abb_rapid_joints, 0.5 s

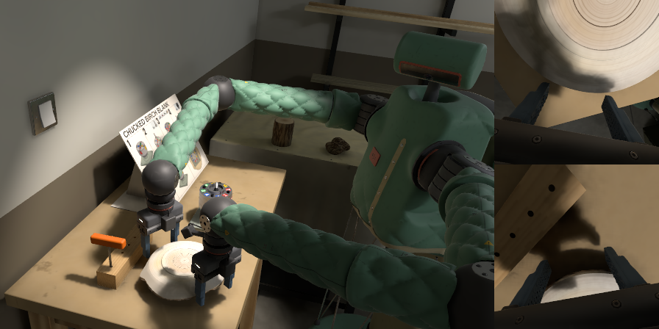R joints 94 15 -100 86 -86 81 -54, 812 106 44, 0 0 -100, -83 -56 0, 76. L joints 106 56 -114 117 93 -76 2, 691 281 45, 0 0 -100, -83 -55 0, 75. Torso joints 631. Camera 823 977 739, -22 -87 -45, -98 20 10
T_ROB_R: MoveAbsJ [94.3,15.3,-100.1,86.4,-85.6,81.2,-53.6], vmax, fine, tool0;
T_ROB_R: g_MoveTo 76.0;
T_ROB_L: MoveAbsJ [106.1,55.9,-114.4,116.5,92.8,-76.2,2.0], vmax, fine, tool0;
T_ROB_L: g_MoveTo 75.0;
Set_torso [630.5];

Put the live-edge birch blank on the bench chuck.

T_ROB_R: MoveAbsJ [93.0,15.1,-100.8,86.1,-86.8,80.0,-53.6], vmax, fine, tool0;
T_ROB_L: MoveAbsJ [104.2,55.7,-114.7,116.3,90.9,-74.8,2.4], vmax, fine, tool0;
